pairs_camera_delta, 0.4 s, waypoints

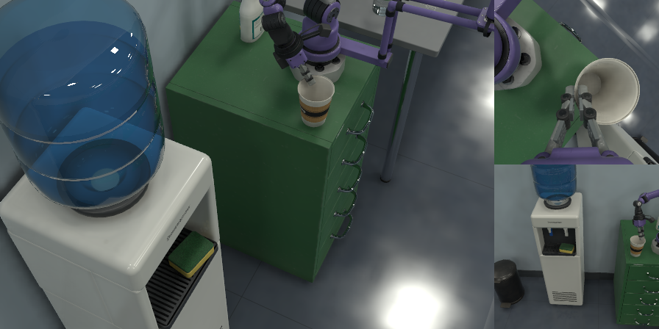R 154 -213 1675, 45 52 72, 26 70 -67, 4. Camera 1432, -2 -60 -80

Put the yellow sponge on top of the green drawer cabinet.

position x=+3 y=+5 z=+19 rotation rx=+0.2 ry=-0.1 rz=-0.2 grip=-4
